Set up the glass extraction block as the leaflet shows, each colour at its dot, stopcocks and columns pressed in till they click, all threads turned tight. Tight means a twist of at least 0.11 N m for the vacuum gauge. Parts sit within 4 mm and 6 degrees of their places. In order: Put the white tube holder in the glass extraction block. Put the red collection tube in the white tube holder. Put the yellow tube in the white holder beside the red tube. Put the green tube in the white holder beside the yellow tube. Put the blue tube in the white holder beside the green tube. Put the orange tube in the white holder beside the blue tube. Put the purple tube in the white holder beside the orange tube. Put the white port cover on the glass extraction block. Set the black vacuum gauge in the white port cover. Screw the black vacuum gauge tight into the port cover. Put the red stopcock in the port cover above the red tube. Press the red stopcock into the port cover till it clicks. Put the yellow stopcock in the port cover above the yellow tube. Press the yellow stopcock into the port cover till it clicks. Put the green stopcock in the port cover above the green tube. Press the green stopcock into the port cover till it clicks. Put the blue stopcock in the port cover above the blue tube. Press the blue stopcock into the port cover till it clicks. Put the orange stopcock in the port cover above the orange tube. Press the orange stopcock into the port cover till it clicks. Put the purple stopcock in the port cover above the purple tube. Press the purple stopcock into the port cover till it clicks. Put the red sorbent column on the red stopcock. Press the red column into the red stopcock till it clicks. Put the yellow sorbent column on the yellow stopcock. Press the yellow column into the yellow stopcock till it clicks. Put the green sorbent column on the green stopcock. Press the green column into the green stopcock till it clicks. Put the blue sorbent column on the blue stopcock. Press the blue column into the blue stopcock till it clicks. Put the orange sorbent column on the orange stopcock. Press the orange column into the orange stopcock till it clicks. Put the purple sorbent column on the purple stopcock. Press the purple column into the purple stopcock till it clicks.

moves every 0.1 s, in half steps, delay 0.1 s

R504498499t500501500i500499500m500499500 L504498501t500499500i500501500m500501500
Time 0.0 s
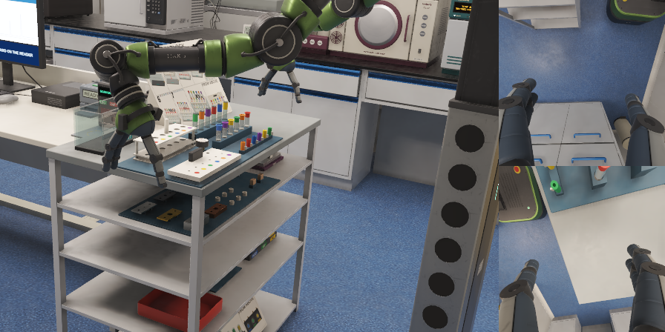C519 R534605759500600500416500555126t500425646i512574647m488574647e581519715 L448605547500600500584500445126t500575645i512426647m488426647e518533568

R510510492501500502500t500509500i500491500m500491500 L504498507500504500500t500491500i500509500m500509500
R518528484501500504500t500512500i500488500m500488500 L506500516500512502500t500488500i500512500m500512500
R533556469504498509500t500511500i500489500m500489500 L509502531501524504500t500489500i500511500m500511500
R548580457509498515500t500510499i500490499m500490499 L513504547501534504500t500489500i500511500m500511500
R567588441512498518500t500511500i500489500m500489500 L518504560501542504500t500489500i500511500m500511500
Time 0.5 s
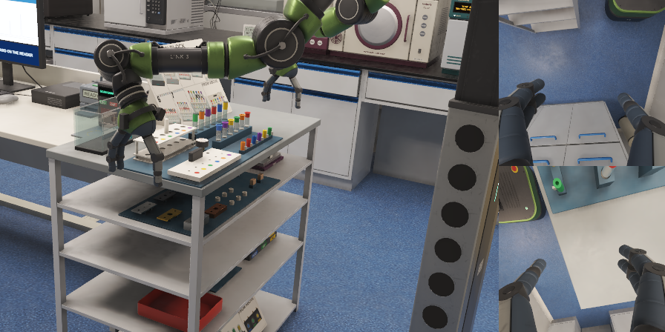C519 R536611756497600501416497554106t500438646i512561647m488561647e584524712 L448606550499600500579501438107t500563646i512439647m488439647e520535569

R585580427512500519500t500511500i500489500m500489500 L524502566501546502500t500489500i500511500m500511500
R598560416510500517500t500512500i500488500m500488500 L528500569501548502500t500489500i500511500m500511500
R606544409509502513500t500511500i500489500m500489500 L531498572500548502500t500489500i500511500m500511500
R605534405508502508500t500511500i500489500m500489500 L531494572500548502500t500489500i500511500m500511500
R601532404t500511500i500488500m500488500 L533492572498548501500t500489500i500511500m500511500
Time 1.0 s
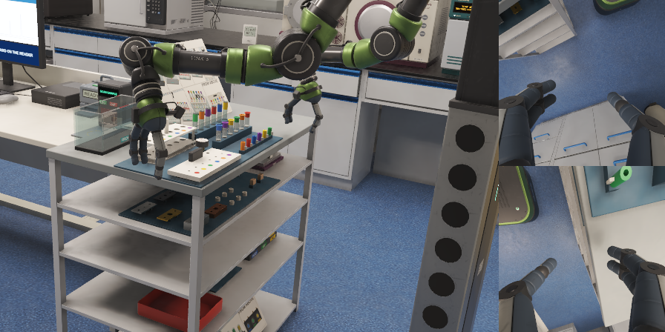C519 R554625740486599509417483553072t500455646i512544647m488544647e609546691 L453606564497600501554502416073t500546646i512456647m488456647e530541576

R599534401500500498500t500512500i500488500m500488500 L535490573498548500500t500489500i500512500m500512500
R597538403495500495500t500508500i500493500m500493500 L538490576498548500500t500488500i500512500m500512500
R597540403494500492500t500509498i500493499m500493499 L538488578500548500500t500488500i500512500m500512500
R596542405492500490500t500504500i500496500m500496500 L540486578500548500500t500487500i500513500m500513500
R596542405492500490500t500509498i500493499m500493499 L540486578500548500500t500495499i500504499m500504499
